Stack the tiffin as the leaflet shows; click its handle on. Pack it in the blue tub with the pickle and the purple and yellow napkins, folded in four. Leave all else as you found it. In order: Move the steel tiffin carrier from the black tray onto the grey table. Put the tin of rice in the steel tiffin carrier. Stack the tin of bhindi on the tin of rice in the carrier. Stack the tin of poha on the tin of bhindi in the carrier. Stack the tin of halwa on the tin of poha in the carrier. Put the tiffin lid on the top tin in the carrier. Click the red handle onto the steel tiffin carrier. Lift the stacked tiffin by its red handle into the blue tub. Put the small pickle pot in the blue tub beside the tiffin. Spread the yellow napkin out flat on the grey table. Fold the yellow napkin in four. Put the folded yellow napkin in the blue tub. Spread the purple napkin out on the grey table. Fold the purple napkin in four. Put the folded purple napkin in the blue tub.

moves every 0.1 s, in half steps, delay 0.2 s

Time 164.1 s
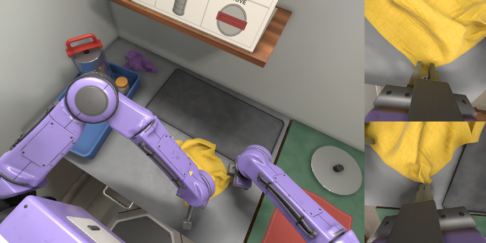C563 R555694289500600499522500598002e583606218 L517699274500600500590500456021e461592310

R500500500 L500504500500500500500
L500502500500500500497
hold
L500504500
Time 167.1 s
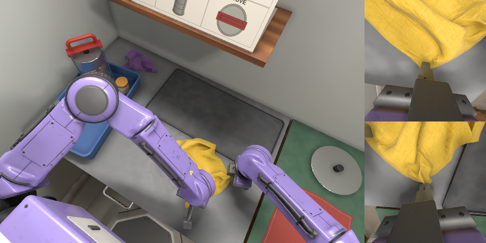C563 R555694289500600499522501598002e583606218 L517699274500600500590500456000e461592310

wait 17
L500498502
L499496502500502500500
L497488505500506500500
L496480507500510500500
L494470510500512500500
L493466512500512500500
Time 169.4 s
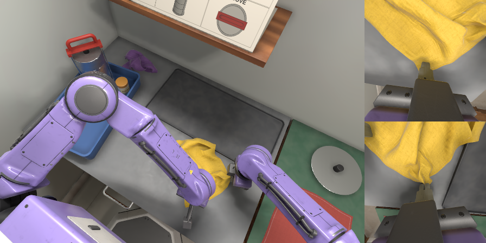C563 R555694290500600499522501598002e583606218 L516698275500600500589500455000e460591310

L493466512500512500500
L494470510502512500500
L494478508
L495484505500506500500
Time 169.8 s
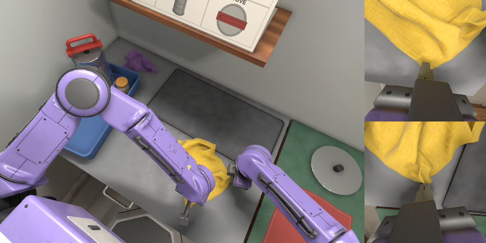C563 R555694290500600499522501598002e583606218 L515693276500600500586500449000e457589312

hold
hold
hold
hold
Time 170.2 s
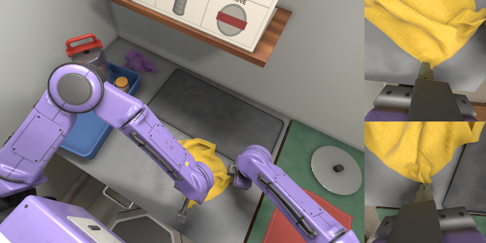C563 R555694289500600499522501598002e583606218 L515690277500600500584500446000e455587312

L501502498500500500540e501506504
L501506498500500500540e504508501
L505512495500498500540e510510498
L506518492500498500519e515512494
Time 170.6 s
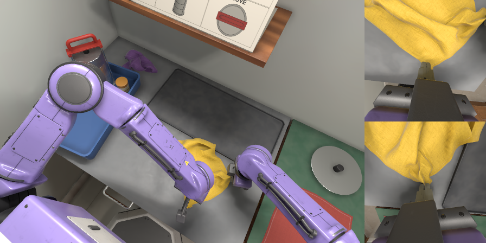C563 R555694289500600499522501598002e583606218 L515690277500600500584500446000e455587313

L508524490e519514491
L507528488500498500500e520516491
L507530488502496500500e520514489
L508526490
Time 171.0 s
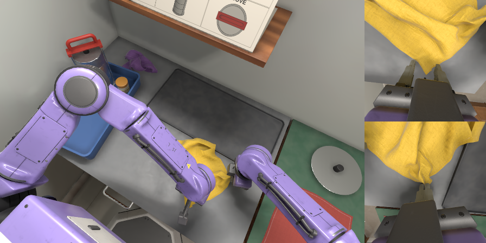C563 R555694290500600499522501598002e583606218 L516693276500600500584500446051e457589312

L506520492
L504512493
hold
hold
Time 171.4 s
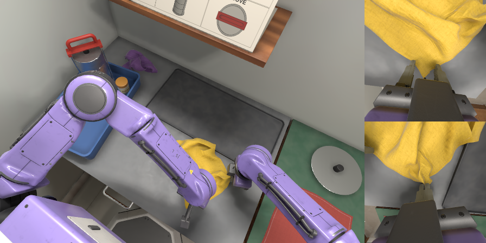C563 R555694290500600499522501598002e583606218 L517697274500600501585500448051e460591310

L500502500
hold
hold
hold
hold
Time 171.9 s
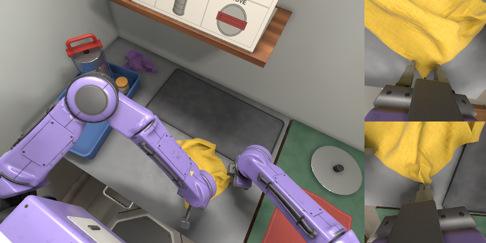C563 R555694290500600499522501598002e583606218 L517698274500600501585500448051e461592310

L500502500
L500504500
L500506500
L500506500
L500508500
L500508500500500500493
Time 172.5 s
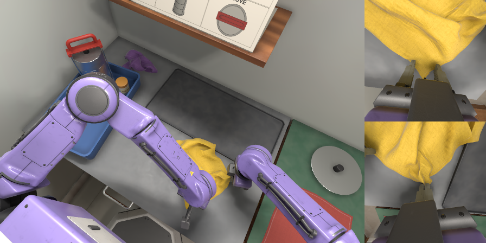C563 R555694290500600499522501598002e583606218 L517698274500600501585500448051e461592310

L500508500
hold
hold
L499506502498500500493
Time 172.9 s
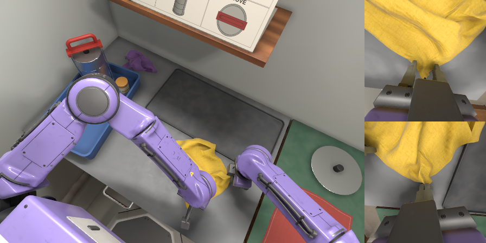C563 R555694289500600499522500598002e583606218 L517699274500600501585500448044e461592310

hold
L500506502498500500493
L500504502
L500506502500500500495
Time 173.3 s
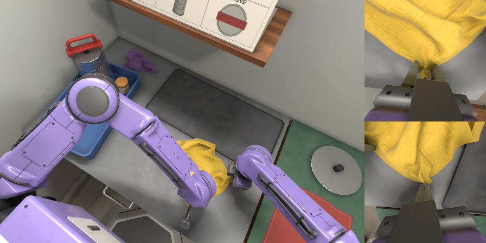C563 R555694289500600499522501598002e583606218 L517699274500600500585500448030e461592310

hold
L500506502500500500493
L500504502
L500504502500500500494
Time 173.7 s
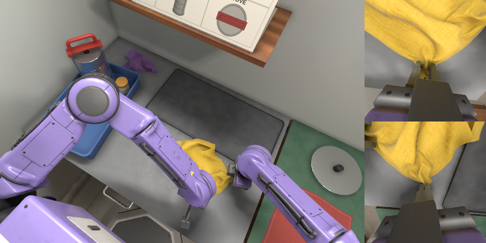C563 R555694289500600499522501598002e583606218 L517699274500600501585500448019e461592310

L500506502
L500506502500498500495
hold
L500504502498500500497
